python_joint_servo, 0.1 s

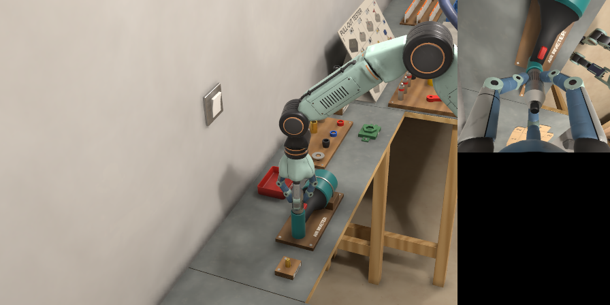R joints -19 27 94 -4 50 -158, 482 172 952, 1 0 -100, -100 0 -1, 24, tips 0 -18 146, 18 9 146, -18 10 146. Torso joints 263. Base. Camera -221 1320 1983, 52 -66 -54, -81 -58 -8
arm.servo_j([-0.339, 0.468, 1.649, -0.068, 0.877, -2.762])
arm.gripper.move(0.024)
arm.move_thumb(0.000, -0.018, 0.146)
arm.move_index(0.018, 0.009, 0.146)
arm.move_middle(-0.018, 0.010, 0.146)
torso.move(0.263)
base.move(0.000, 0.000, 0.000)

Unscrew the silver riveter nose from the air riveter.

arm.servo_j([-0.340, 0.463, 1.657, -0.066, 0.873, -2.937])
arm.gripper.move(0.009)
arm.move_thumb(0.000, -0.006, 0.140)
arm.move_index(-0.003, 0.005, 0.136)
arm.move_middle(0.001, 0.004, 0.137)
